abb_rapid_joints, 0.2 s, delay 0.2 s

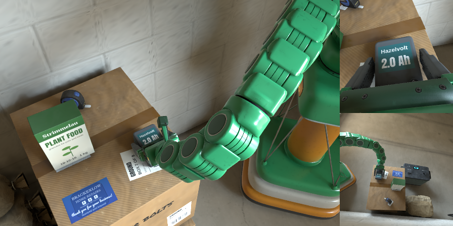R joints -22 23 -27 11 152 -28 125, 618 451 808, 56 -56 -61, -71 -71 -1, 92. Camera 433 938 1608, 15 -60 -79, -97 -25 0
MoveAbsJ [-22.1,22.6,-27.5,11.2,152.3,-28.4,125.1], vmax, fine, tool0;
g_MoveTo 91.6;

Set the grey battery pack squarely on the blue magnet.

MoveAbsJ [-22.1,22.5,-27.5,11.3,152.5,-28.4,125.1], vmax, fine, tool0;
g_MoveTo 77.6;
